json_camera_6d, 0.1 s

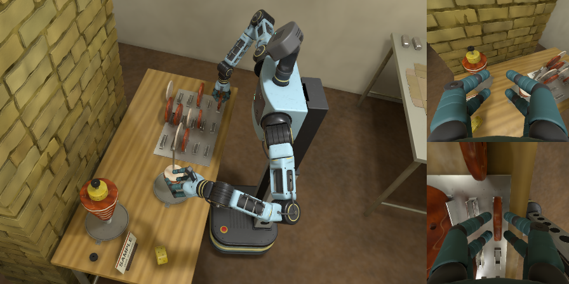R 43 -257 2053, -9 61 79, 98 21 -5, 19, tips 19 -18 131, 19 18 131, -19 18 131, -19 -18 131. L -143 137 1265, -77 -14 62, 56 -62 56, 26, tips 19 21 131, 19 -21 131, -19 -21 131, -19 21 131. Base. Camera 1531, 10 -61 -78
{"right": {"position": [0.043, -0.257, 2.053], "rotation": [0.196, -0.762, 0.617, 0.976, 0.211, -0.049], "gripper": 0.019, "thumb": [0.019, -0.018, 0.131], "index": [0.019, 0.018, 0.131], "middle": [-0.019, 0.018, 0.131], "ring": [-0.019, -0.018, 0.131]}, "left": {"position": [-0.143, 0.137, 1.265], "rotation": [-0.307, -0.776, -0.551, 0.558, -0.616, 0.557], "gripper": 0.026, "thumb": [0.019, 0.021, 0.131], "index": [0.019, -0.021, 0.131], "middle": [-0.019, -0.021, 0.131], "ring": [-0.019, 0.021, 0.131]}, "base": [0.000, 0.000, 0.000]}

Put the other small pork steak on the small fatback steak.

{"right": {"position": [0.043, -0.257, 2.053], "rotation": [0.196, -0.762, 0.617, 0.976, 0.211, -0.049], "gripper": 0.009, "thumb": [0.019, -0.012, 0.131], "index": [0.019, 0.014, 0.131], "middle": [-0.019, 0.014, 0.131], "ring": [-0.019, -0.014, 0.131]}, "left": {"position": [-0.143, 0.137, 1.265], "rotation": [-0.307, -0.776, -0.551, 0.558, -0.616, 0.557], "gripper": 0.026, "thumb": [0.019, 0.021, 0.131], "index": [0.019, -0.021, 0.131], "middle": [-0.019, -0.021, 0.131], "ring": [-0.019, 0.021, 0.131]}, "base": [0.000, 0.000, 0.000]}
